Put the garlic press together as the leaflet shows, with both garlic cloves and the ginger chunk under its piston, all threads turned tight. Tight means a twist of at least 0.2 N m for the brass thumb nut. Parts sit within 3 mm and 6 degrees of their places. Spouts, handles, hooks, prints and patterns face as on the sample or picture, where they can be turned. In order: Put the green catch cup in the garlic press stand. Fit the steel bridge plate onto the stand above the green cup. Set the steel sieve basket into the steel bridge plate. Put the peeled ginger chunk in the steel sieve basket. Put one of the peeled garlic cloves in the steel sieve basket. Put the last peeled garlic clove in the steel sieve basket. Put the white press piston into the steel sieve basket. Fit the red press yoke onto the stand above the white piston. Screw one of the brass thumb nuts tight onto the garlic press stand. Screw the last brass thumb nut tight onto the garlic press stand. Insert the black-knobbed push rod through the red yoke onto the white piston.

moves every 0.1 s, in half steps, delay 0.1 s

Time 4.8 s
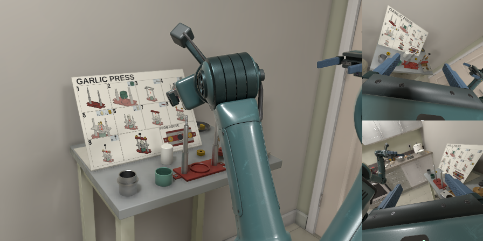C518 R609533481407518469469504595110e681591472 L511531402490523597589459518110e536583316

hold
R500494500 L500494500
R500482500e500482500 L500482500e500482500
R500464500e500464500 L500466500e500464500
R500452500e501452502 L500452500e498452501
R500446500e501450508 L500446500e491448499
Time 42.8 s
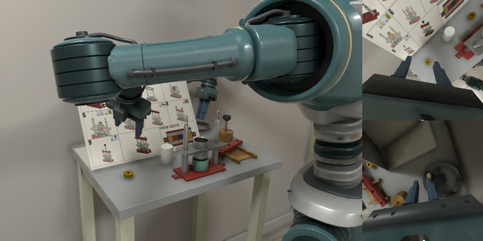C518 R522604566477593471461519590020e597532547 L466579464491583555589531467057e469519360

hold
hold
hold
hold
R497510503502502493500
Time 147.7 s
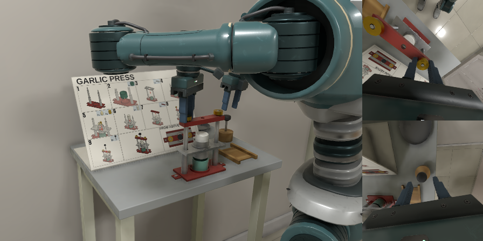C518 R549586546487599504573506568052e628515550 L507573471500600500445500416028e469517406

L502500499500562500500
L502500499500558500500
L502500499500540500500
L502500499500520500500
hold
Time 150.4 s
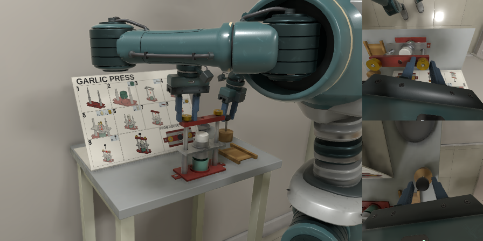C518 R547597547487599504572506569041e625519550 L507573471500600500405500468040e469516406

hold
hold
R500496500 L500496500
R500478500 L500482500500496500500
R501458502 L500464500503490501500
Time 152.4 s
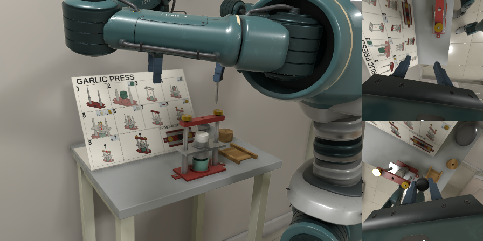C518 R531551505487599501530503595029e597502549 L482541467496596526533526409060e465505381

R458478402503476501500 L447472488513434483500
R461488405501476502500 L447474488514436480500
R465500417500478500500 L453478491514440480500
R478520448500484500500 L466492495511454483500
R492534482500490500500 L482506496507468489500
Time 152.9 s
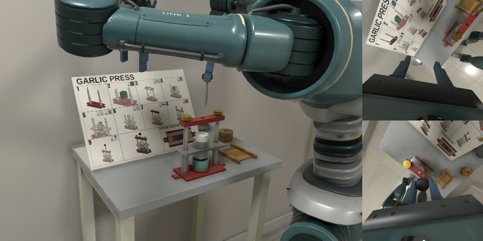C518 R521546483486599499510502599029e574497540 L470534464495594535578526443060e466504373

R500528500 L494508500502484495500
L498504501502494499500
hold
hold
hold
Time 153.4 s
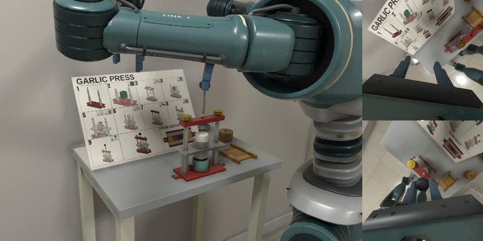C518 R519551478486599498504503600029e571499539 L466534463494592538589522461060e466505370

hold
R500508500
R501516497
R501516497
R500512500
R500512500
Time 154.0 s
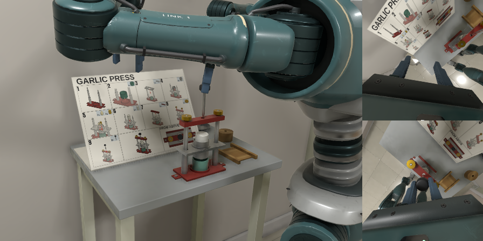C518 R519554478486599498504502600029e571501539 L466535463494592538589522461060e466505370

R500514500
R500520500
R500526500
R500532500
R500534500
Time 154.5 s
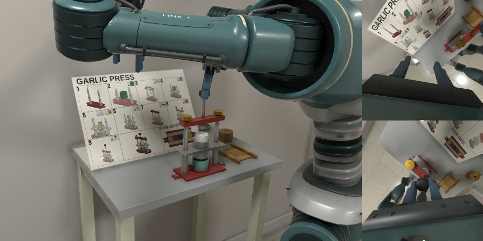C518 R519558478486599498504502600029e571503539 L466534463494592538589522461060e466505370

R498532501499500496500
R496528501498500494500
R496520501
R497512499
hold
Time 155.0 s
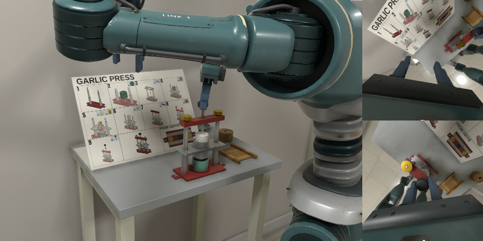C518 R519566478489599497504503600029e570507539 L466535463494592538589522461060e466505370

hold
R500500500 L500500500
hold
R500500500500500500500
hold
R500500500500500500531
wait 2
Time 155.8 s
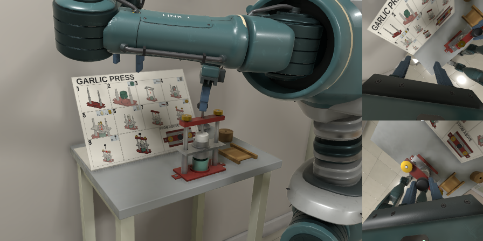C518 R519567478489599497504503600035e569508539 L466534463494592538589522461060e466505370

R500498500
R501496502
R503482501e502480499
R502464499e502474499
R505442496e504468501
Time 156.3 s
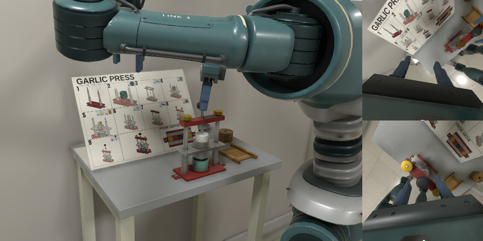C518 R519565478489599497504503600060e570506539 L466534463494592538589522461060e466505370

R507426496 L500500500
R516414490
R523410482
R533416474
R538432468
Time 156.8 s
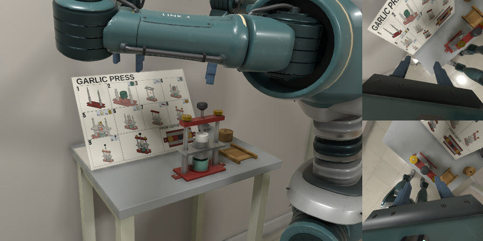C518 R523544475489599497504503600060e571496538 L466534463494592538589522461060e466505370

R531462475
R519488483
R508502493
R503502497
hold
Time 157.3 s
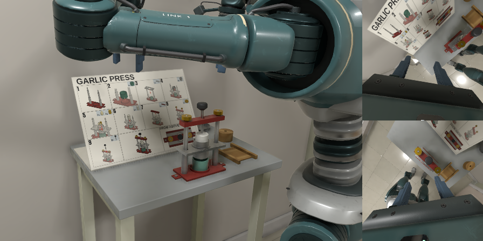C518 R529537471489599498504503600060e571490536 L466534463494592538589522461060e466505370

hold
hold
hold
hold
hold
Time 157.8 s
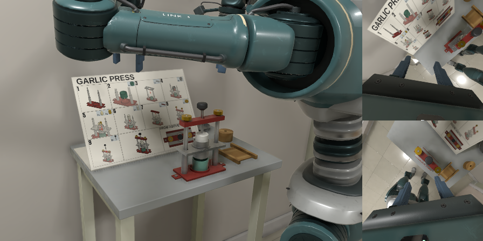C518 R529537471489599498504503600060e571490536 L466534463494592538589522461060e466505370

hold
hold
hold
hold
hold
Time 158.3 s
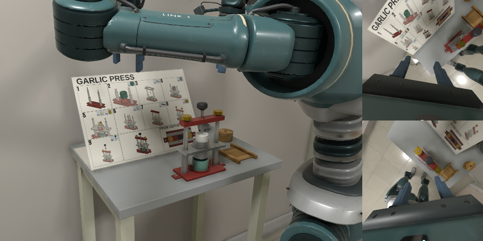C518 R529537471489599498504503600060e571490536 L466534463494592538589522461060e466505370

done
